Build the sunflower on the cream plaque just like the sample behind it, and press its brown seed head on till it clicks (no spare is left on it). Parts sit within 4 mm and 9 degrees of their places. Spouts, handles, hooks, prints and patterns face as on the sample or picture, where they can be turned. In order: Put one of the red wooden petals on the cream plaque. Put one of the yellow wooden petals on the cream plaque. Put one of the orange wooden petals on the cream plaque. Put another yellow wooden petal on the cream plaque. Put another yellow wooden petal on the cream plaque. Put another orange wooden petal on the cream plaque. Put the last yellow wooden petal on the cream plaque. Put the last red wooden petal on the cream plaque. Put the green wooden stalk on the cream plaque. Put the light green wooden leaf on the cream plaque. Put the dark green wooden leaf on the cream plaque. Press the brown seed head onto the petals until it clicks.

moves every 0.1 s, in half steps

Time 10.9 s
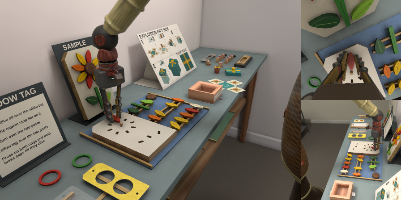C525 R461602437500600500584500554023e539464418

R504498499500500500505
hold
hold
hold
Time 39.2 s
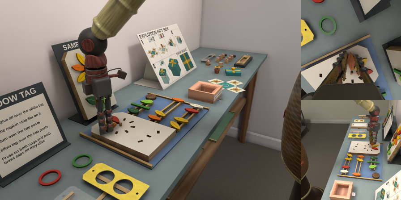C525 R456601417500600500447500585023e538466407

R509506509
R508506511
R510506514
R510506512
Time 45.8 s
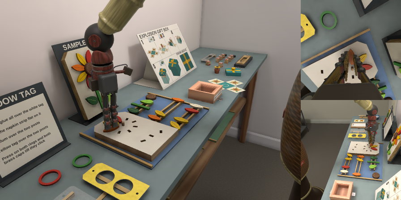C525 R461597419499600501451499587016e541459407

R579458524500546502500
R610468534500558500500
R628482539498564498500
R630490539498562498500
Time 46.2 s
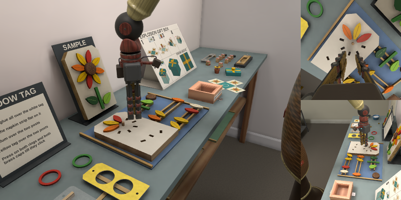C525 R484592426499600500491499600029e550444412

R630498537498562498500
R630502537500562498500
R628510539500564498500
R622518536500564498500
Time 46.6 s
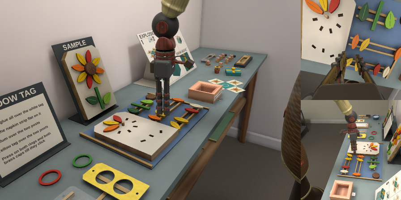C525 R511594434499600500536500593029e561434418

R593524528500552498500
R554526516500536498500
R523516505500518498500
R508506499
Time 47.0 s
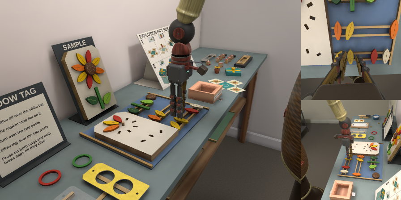C525 R521599438500600500556500583029e563435422

hold
hold
R502504502500502500500
R502512502
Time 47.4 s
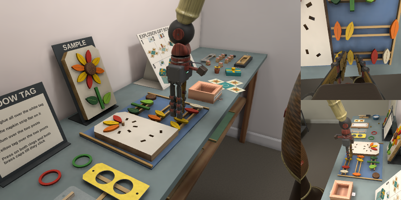C525 R521600438500600500557500582029e563435422

R502520502
R502520500500500500486
R502516500
R502506500
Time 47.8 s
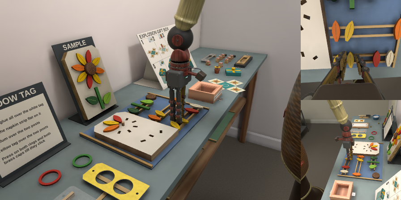C525 R520604438500600500557500582027e560439423

R504500501
hold
hold
hold
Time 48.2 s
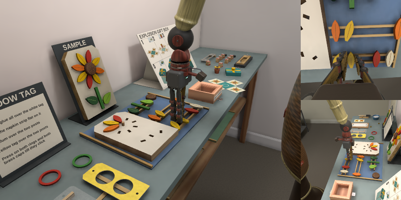C525 R521604438500600500557500582023e560439424

R502484498
R500468498500498500500
R494452497500488500500
R487446492500474500500
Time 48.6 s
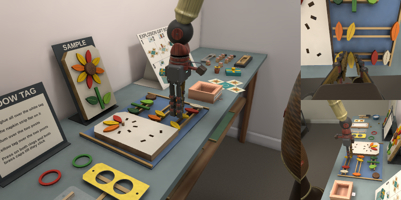C525 R520598437500600500552500585023e563435422

R464444483500450500500
R441450473500430500500
R426464465498420500500
R421476462498418500500
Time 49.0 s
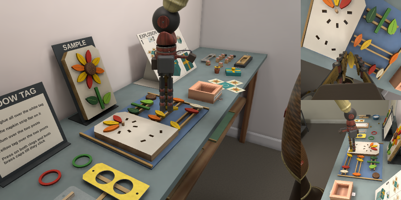C525 R507589431501600500504500600023e563431416

R419486462498420500500
R419490462500420502500
R419498460500420502500
R419504460498420502500
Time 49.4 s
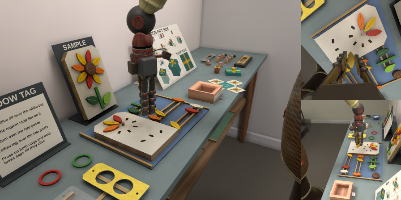C525 R489588423501600501448500585023e556437411

R419510460498420502500
R421516462498420502500
R426522465500418502500
R438530469500422502500
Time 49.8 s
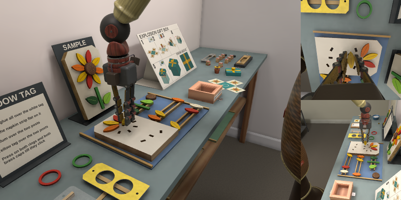C525 R472593415501600501409501542023e547448406

R459528478499442504500
R479522489497464504500
R496510497
R502500500500496502500
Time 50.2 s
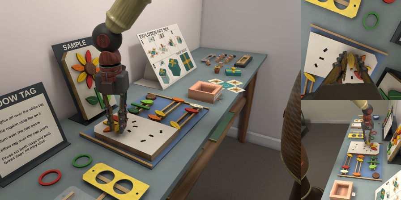C525 R468598412500600500402500520023e543455404

hold
hold
R502502498
R502506498500502500500
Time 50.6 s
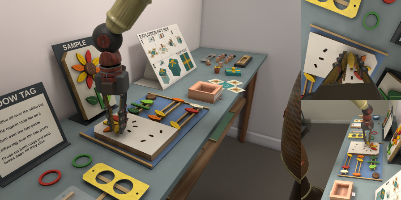C525 R468598412500600500402500520023e543455404

R502510498
R504510501
R504506501
hold
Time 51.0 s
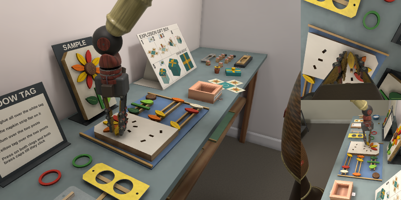C525 R467599412500600500402500521023e543456404

hold
R504498501
R504494501
R504494501500502500500
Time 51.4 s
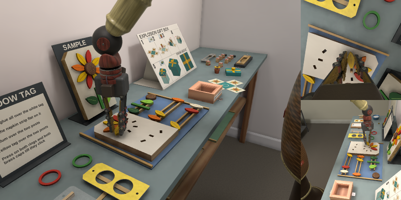C525 R467599412500600500402500521023e543456404

hold
R506502499
R506508499
hold
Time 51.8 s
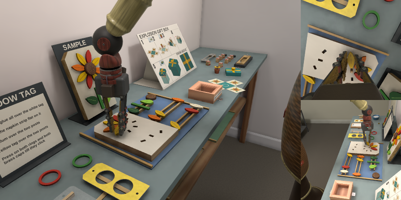C525 R467599412499600501402499522023e543456404

hold
hold
hold
R506508501
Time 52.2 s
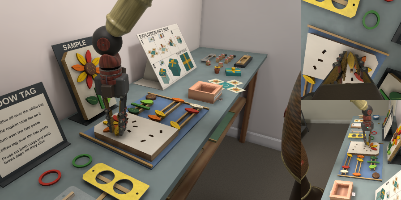C525 R467599412500600501402500522023e542457404

R506506501
R508506499
R508504499
R506504499
hold
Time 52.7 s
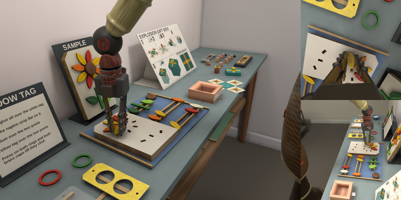C525 R467599412500600501402500522023e543456404

R504504499
R504504501
R506504503
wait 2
R507504505
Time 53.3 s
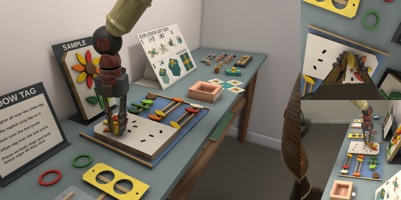C525 R467599412500600500402500522023e543457404

hold
R510504503
R512504502
hold
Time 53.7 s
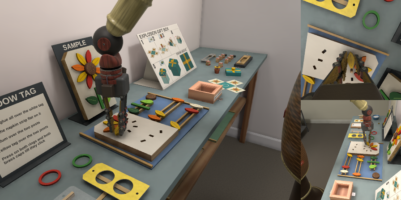C525 R467600412499600500402499522023e543456404

R510504499
R510504497
R513506496
R511506496
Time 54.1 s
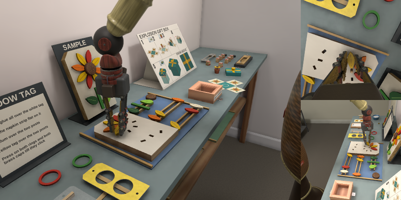C525 R467600412499600501402499522023e543456404

R509506495
hold
R508506497498498498500
R506506499
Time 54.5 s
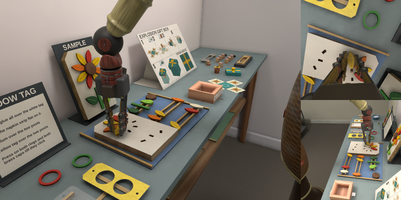C525 R468600412499600501402499521023e543456404

R506506499498498498500
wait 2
R506506499
hold
R506508501
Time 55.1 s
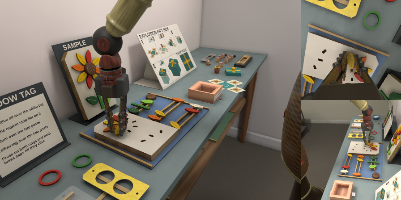C525 R468600412500600501402500521023e542457404

hold
hold
R506506499
R506504499
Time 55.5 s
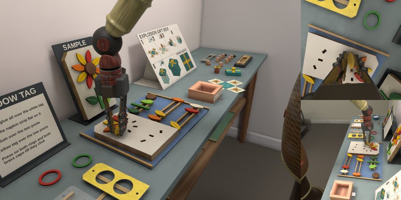C525 R467600412500600500402500520023e542457404

hold
hold
R510504501
R512504500
R510504497500500500500
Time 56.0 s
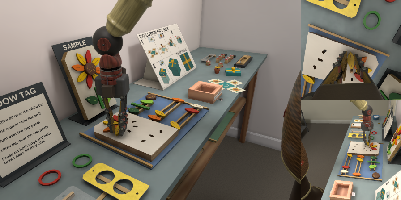C525 R468600412500600500402500520023e543456404

R508504497
R509504495
R507506495
hold
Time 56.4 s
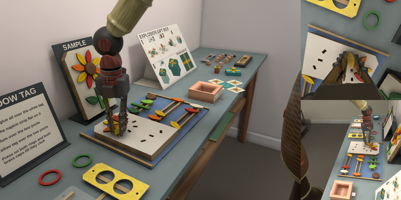C525 R468600412499600501402499520023e543456404

R505506495
R503506494
R501506494
R504504499
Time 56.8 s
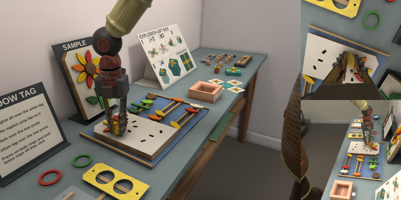C525 R467600412500600501402500521023e542457403

R506504499
hold
hold
R506504499498502500500
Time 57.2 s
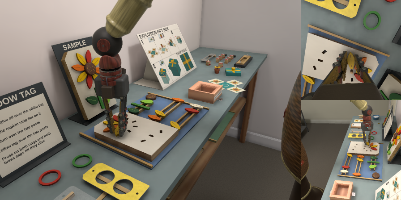C525 R467600412500600501402500521023e542457403

hold
R506506501
R506506501500500500500
R506508501
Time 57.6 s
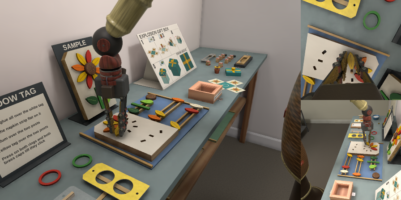C525 R467600412500600500402500521023e542457404

hold
R506506501
hold
R506504501
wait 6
R508504501
hold
R508504499
R507504497
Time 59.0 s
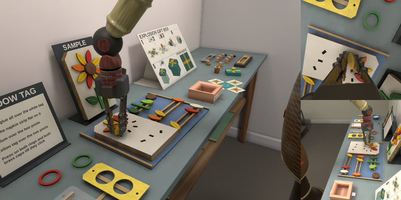C525 R467600412500600500402499521023e543457404

R506504499
R504504499
hold
R502504500
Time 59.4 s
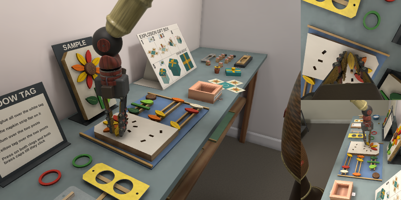C525 R467600412500600501402500522023e542457404

hold
R504506503
R504504503
R503504505
hold
R507504505
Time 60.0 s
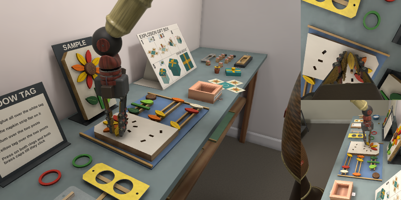C525 R467600412500600500402500522023e542457404

hold
R508502503
R510502503
R512504504
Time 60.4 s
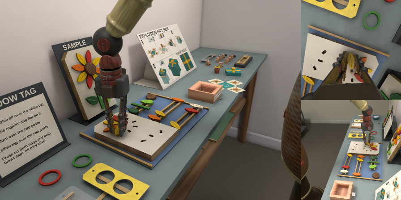C525 R467600412500600500402500521023e543457404

R512504502
R512504500
R510504497
R510506497
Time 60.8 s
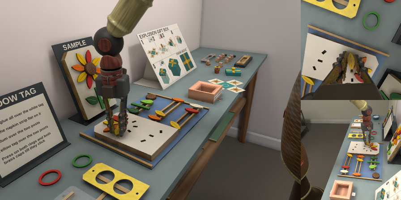C525 R468600412499600500402499521023e543456404

R511506496
hold
R509506493
R507506493
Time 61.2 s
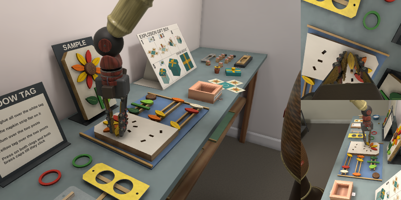C525 R468600412499600501402499521023e543456403

R505506493
R503506492
R503506494
R505506495
